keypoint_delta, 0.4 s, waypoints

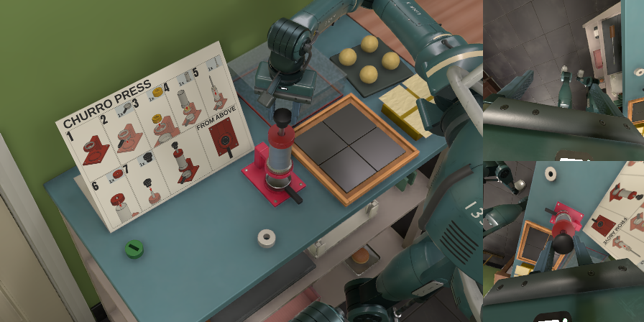R 79 992 825, 0 100 0, -97 0 25, 36. L 89 978 287, 0 100 0, -8 0 100, 110. Base. Camera 1242, 0 81 58, 100 0 0

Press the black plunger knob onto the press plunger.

R500503500517500495483500505 L500501500
